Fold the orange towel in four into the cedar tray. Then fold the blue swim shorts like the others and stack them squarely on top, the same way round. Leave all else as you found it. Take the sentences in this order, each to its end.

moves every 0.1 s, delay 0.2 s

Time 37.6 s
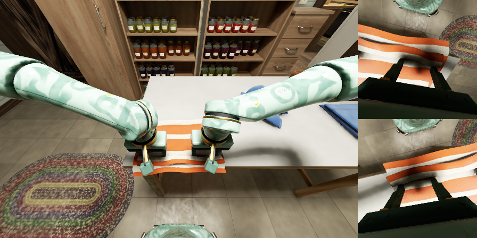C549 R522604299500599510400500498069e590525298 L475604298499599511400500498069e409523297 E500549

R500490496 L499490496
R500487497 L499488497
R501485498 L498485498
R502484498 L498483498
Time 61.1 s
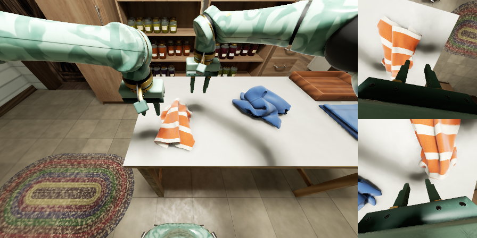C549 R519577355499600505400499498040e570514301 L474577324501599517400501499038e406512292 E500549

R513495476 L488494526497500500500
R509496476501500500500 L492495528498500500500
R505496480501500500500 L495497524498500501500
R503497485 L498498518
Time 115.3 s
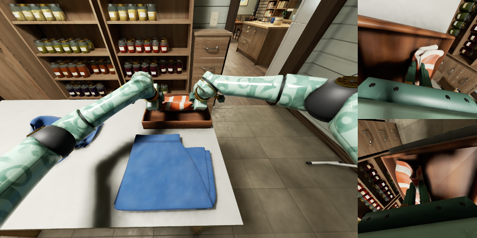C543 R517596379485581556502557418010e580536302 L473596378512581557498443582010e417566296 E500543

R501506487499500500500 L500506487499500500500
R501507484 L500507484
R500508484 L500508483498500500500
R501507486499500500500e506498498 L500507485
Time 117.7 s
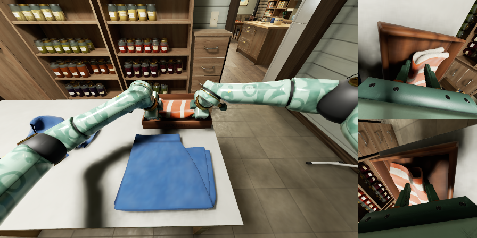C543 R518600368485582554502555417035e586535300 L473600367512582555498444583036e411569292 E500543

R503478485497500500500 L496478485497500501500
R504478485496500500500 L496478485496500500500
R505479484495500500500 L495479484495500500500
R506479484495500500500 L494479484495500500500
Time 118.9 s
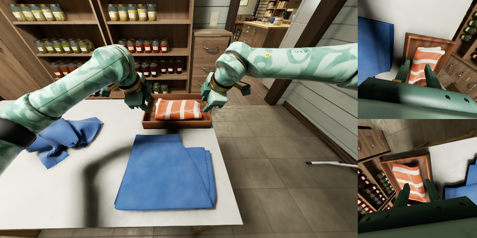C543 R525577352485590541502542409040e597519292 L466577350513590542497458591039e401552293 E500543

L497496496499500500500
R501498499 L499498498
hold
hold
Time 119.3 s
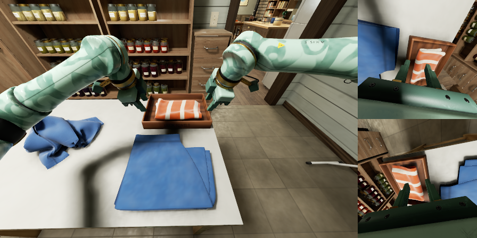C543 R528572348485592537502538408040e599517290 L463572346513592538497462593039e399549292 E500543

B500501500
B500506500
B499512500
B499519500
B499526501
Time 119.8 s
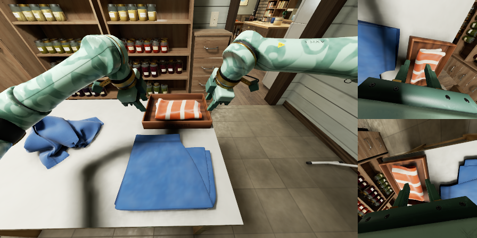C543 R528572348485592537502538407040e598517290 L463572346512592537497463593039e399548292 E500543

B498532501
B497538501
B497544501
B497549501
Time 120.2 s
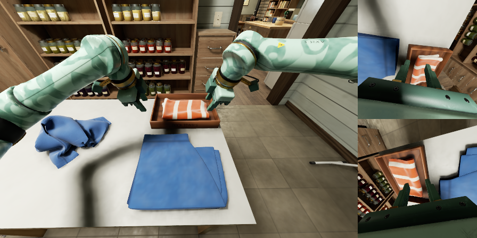C543 R528572348485592537502538407040e599517290 L463572346512592537497463593039e399548292 E500543

B497553501
B497558501
B497561501
B496564501
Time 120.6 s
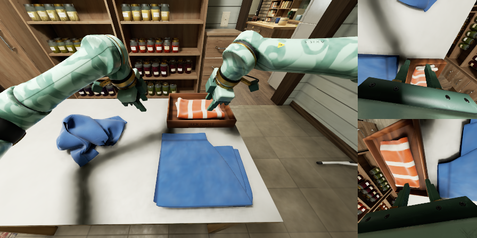C543 R528572348485592537502538407040e599517290 L463572346512592537497463593039e399548292 E500543

B496566502
B496567502
B496568502
R500500499 B496568501
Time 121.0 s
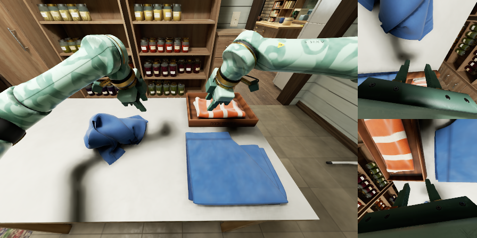C543 R528572348485592537502538407040e599517290 L463572346512592537497463593039e399548292 E500543

B496567501
B496566501
B497563502
B497561502
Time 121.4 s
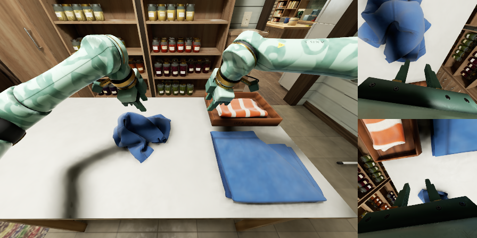C543 R528572348485592537502538407040e599517290 L463572346513592537497463593039e399548292 E500543

B497557501
B497554501
B497549501
B497544501
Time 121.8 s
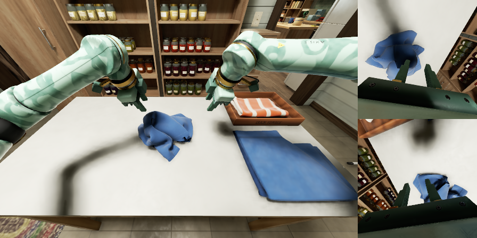C543 R528573348485592537502538407040e599517290 L463572346513592537497463593039e399548292 E500543

B498538501
B498532501
B498526501
B499519500
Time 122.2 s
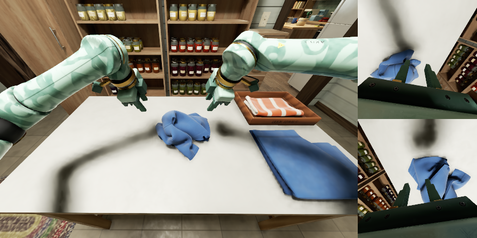C543 R528572348485592537502538407040e597517290 L463572346513592537497463593039e398548292 E500543

B500512500
hold
hold
hold
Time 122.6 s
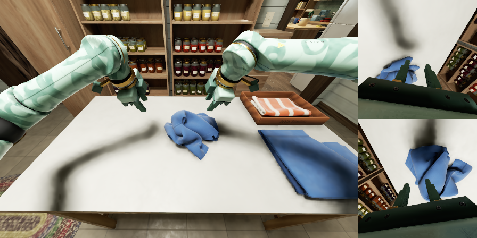C543 R528572348485592537502538407040e599517290 L463572346513592537497463593039e400548292 E500543

hold
hold
R502501504499500499506 L504501505499500500507
R505502510498501499519 L510502511498500501521
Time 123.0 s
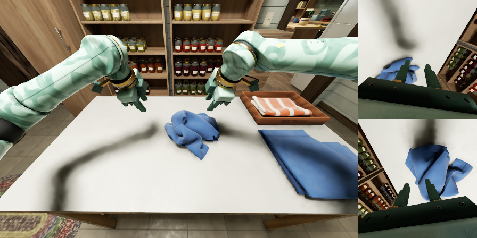C543 R528572348485592537502538407040e599517290 L463572346513592537497463593039e399548292 E500543

R508504517496501499500 L516504518496500502500
R509505522495501498513 L519505522495500502512
R510506524495501497500 L521506525495500502500
R510506524495501497513 L521506525496500502513
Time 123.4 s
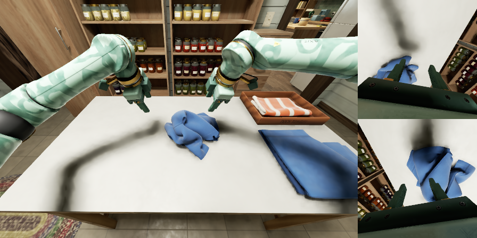C543 R530573351486593535502536407059e597518292 L466573349512593535498465594060e405548295 E500543

R510505524495501498500 L521506525496500502500
R510505524496502498510 L521506525496500502510
R509505522496502498500 L520506523496500502500
R508505519496501498504 L517504520497500502505
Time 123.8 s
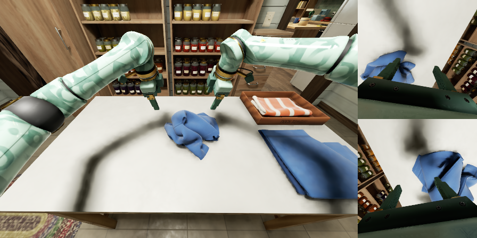C543 R534576361490596528502528404085e590520296 L474576360509596528498472596085e420546301 E500543

R506503514 L513502515498500501500
R504502509499500499500 L509502509499500501500
R502500504 L504501504
R500499501500501499500
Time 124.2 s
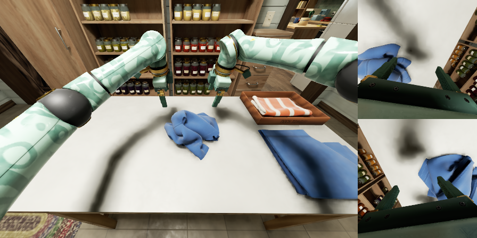C543 R537579371493597521501521402099e582522299 L482578370506598521499479598100e437543303 E500543

L500499500
hold
hold
R498500500500496499497 L498499499500503501497
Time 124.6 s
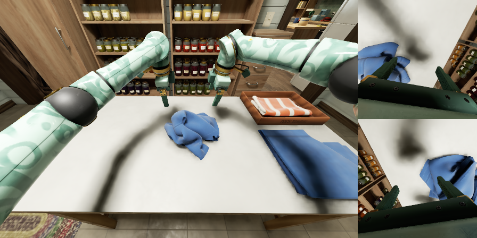C543 R538579372494598521500521402099e581523300 L483579372505598521499479598100e439543303 E500543

R496501501499492497490 L496500498499508502500
R494502502499489495500 L494500498499513504500
R493504503499486494493 L493501497498516505489
R493505503499484493500 L493501497498518505500
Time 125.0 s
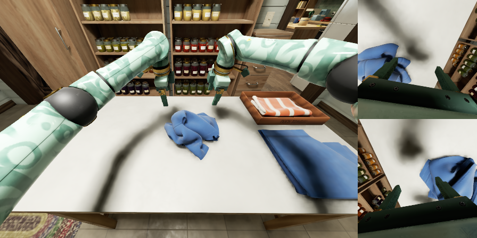C543 R537579372495598520506520402089e579523300 L482579371505598520505480598097e439543303 E500543

R493506502499484493493 L493501497498518505494
R493507502499484493500 L493500497499518505500
R493508502499484493493 L493500497499518506494
R493509501499484493500 L493501498499518506500
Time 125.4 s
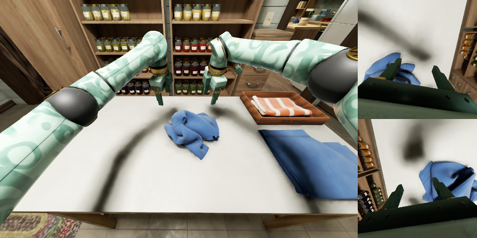C543 R534581374501598518529517406075e572524302 L479579370502599516530484594080e440543303 E500543

R494510501499484493493 L494502498498518505495
R495510501499484493500 L494501498498518505500
R495511501499484493492 L494501498499518505494
R496512501500484493500 L494501498499518506500
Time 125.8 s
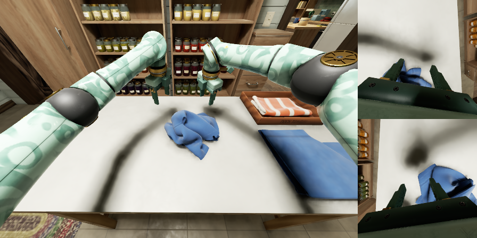C543 R532585374506598517549512414061e565526303 L477580370499599514552489585069e440543303 E500543

R496512500500484493497 L494502499499517505495
R497512500499486494500 L495501499499518505500
R497513500500488495500 L494501499500518504496
R496515499501491497500 L495501499501518502500
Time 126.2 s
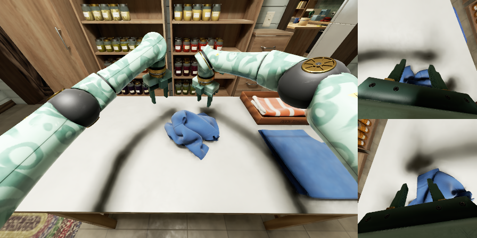C543 R530590375513598518571504429050e561528304 L474581369494599512575497566058e440544303 E500543

R497516499501493499500 L495502500502518501497
R498516499501495499500 L495501500502517501500
R499515499500496499500 L496501499501514501500
R499511499500497500500 L497500499501511500500
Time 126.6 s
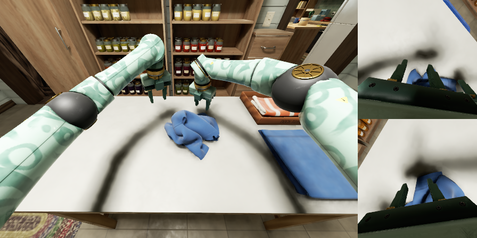C543 R528597375515597520580500440050e560531304 L472582369493599514590500544051e437546303 E500543

R499507499501497500500 L499500499501508500500
R500504499 L500500499
hold
hold
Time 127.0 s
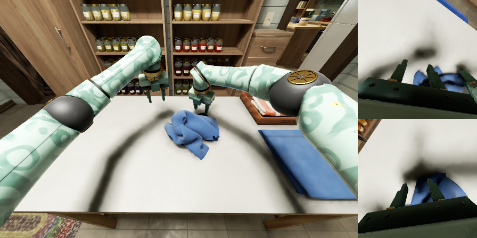C543 R528602375514597521583500445050e560534304 L471582369495598517596500528051e434548303 E500543

hold
hold
hold
R500498499
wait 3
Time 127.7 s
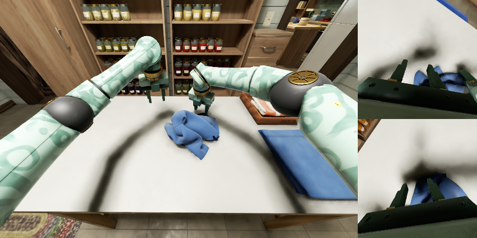C543 R528603375514597522584500445050e561534304 L471582369495598517596500527051e434548303 E500543

R501503499
R501506498
R502507497
R502507497
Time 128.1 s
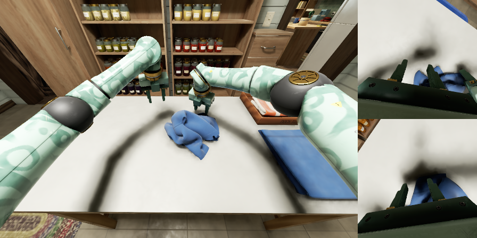C543 R528603375514597522584500445050e561534304 L471582369495598517596500527051e434548303 E500543

R502507498
R502506498
R502504498
hold
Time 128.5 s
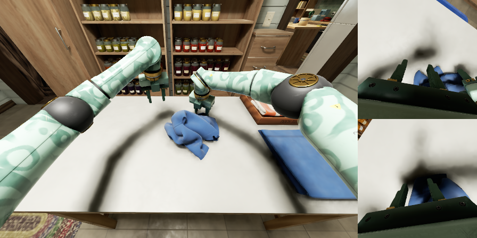C543 R529606374514597522584500445050e562535305 L471582369495598517596500527051e434548303 E500543

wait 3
R500501500
R500502500
R499503499
R500503499
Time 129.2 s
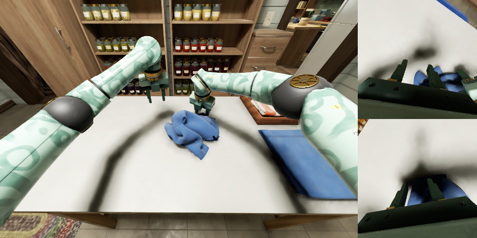C543 R529607374514597522584500445050e563536305 L471582369495598517596500527051e434548303 E500543

R500503499
R500502499
R500502499
hold
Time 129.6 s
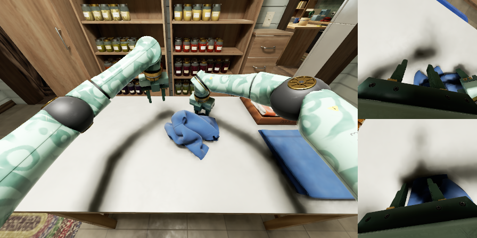C543 R529609374514596522584500445050e563537305 L471582369495598517596500527051e434548303 E500543

R500503499
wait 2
R501502499499500501492
hold
R501502499500501501493
R501502499
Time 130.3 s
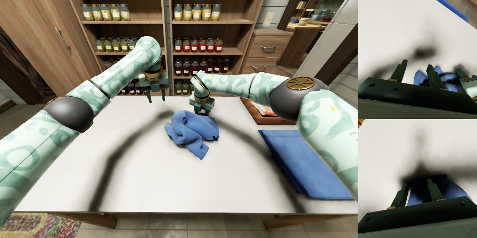C543 R529609374515597521584499445043e562537305 L471582369495598517596500527051e434549303 E500543

R501502499501500500490
R501502499500500500490
R501502499500500500494
R501502499
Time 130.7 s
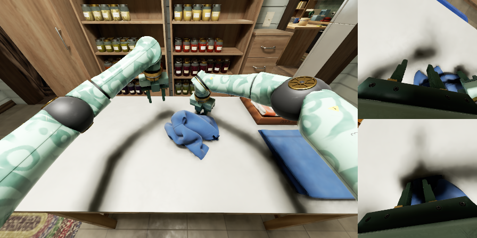C543 R530609373515597522583500445026e563537305 L471582369495598517596500527051e434549303 E500543

R501503499500500501491
R502503498
R502502498500500500495
hold
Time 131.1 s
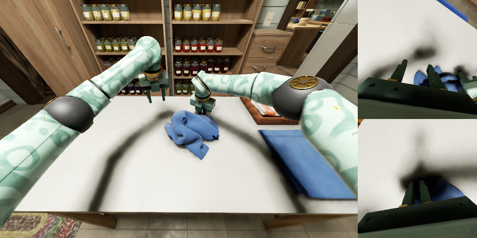C543 R530609373514597521583500445013e564537305 L471582369495598517596500527051e434549303 E500543

R502503498500500500495
R502503498500500500495
hold
hold
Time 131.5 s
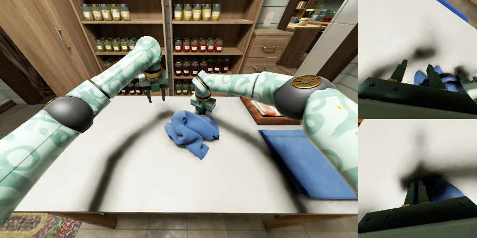C543 R530609373514596522583500445006e565536305 L471582369495598517596500527051e434549303 E500543

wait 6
R502496501
R504490502
R506484504
R508478505
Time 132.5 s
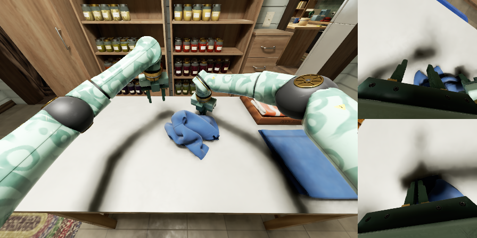C543 R531608373515597522583500445006e565536304 L471582369495598517596500527051e434548303 E500543

R510477504500498500500
R512479502500495500500
R514481502500491500500
R517483501500489501500
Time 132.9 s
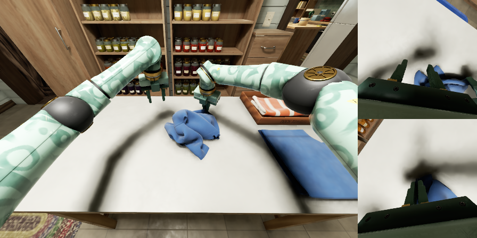C543 R534601375514597522584500446006e566532304 L471582369495598517596500527051e434548303 E500543

R520484501500488501500
R522486500500487500500
R522488500500488500500
R520491499499490500500
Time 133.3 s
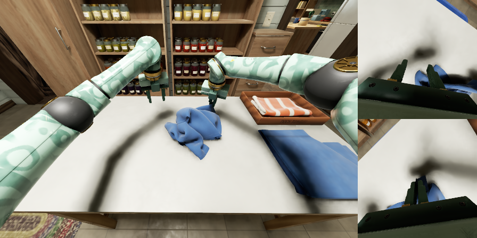C543 R541594375510597524591500458006e574528302 L471582369495598517596500527051e434548303 E500543

R516493499499493500500
R512495500500495500500
R507497500
hold
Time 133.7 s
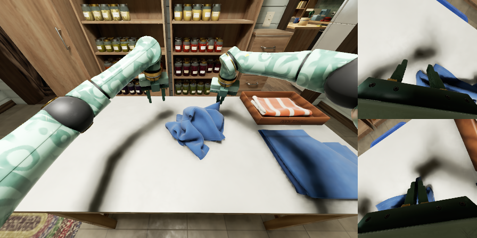C543 R549590376507597524596500472006e581525300 L471582369495598517596500527051e434548303 E500543

hold
hold
R500500499500499500500
hold
hold
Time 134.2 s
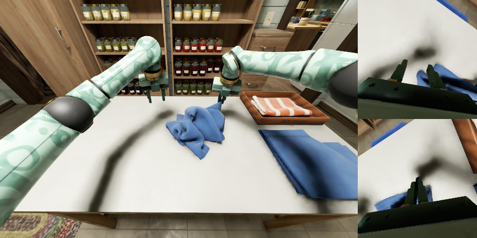C543 R551589376507597524597500474006e583525300 L471582369495598517596500527051e434548303 E500543

hold
L509502500501502500500
L519505501502505500500
L529510501503507500500
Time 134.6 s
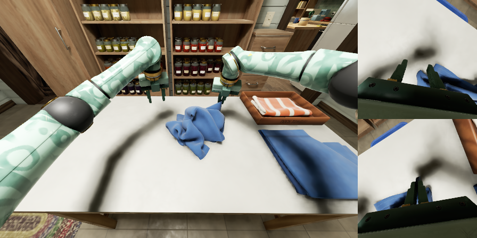C543 R551590376506597524597500475006e583525300 L471582369495598517596500527051e434548303 E500543

L534515501503509500500
L534519501504510501500
L531522501504510501500
L527525500504510500500
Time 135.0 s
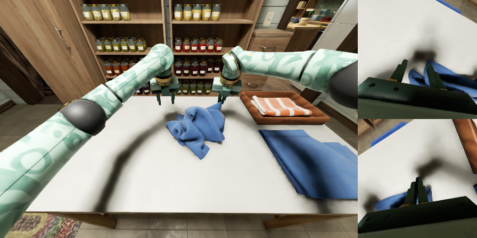C543 R551590376506597524597500475006e583525300 L481587370497598520598500518051e442550303 E500543

L524526500503510499500
L517527499502508500500
L510526499501506500500
L505523499501504500500
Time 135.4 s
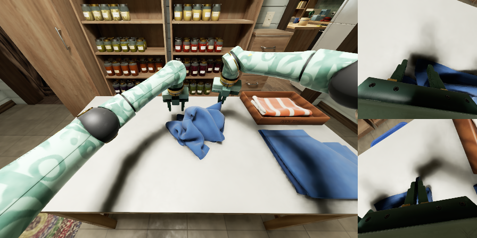C543 R551590376506597524597500475006e583525300 L494598371500597525600500502051e449555302 E500543

L501516500
L500508500
hold
hold
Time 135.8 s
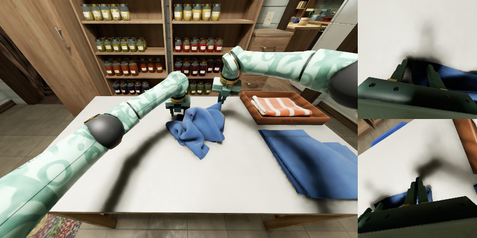C543 R551590376506597524597500475006e583525300 L496607371500597526600500497051e451560300 E500543

hold
hold
hold
L499499499
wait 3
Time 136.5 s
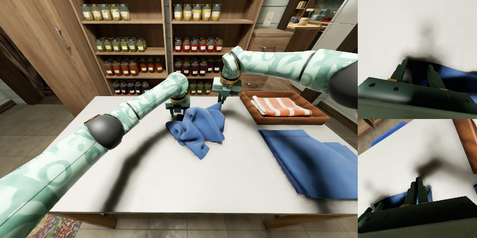C543 R551590376506597524597500475006e583525300 L496607371500597526600500497051e451560300 E500543

L500500500
L500501500
L500502499
L500503499
L500503499
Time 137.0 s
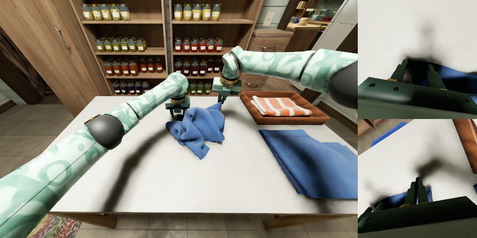C543 R551590376506597524597500475006e583525300 L496608371500597526600500497051e451560300 E500543

L500503499
L500502499
L500503500
hold
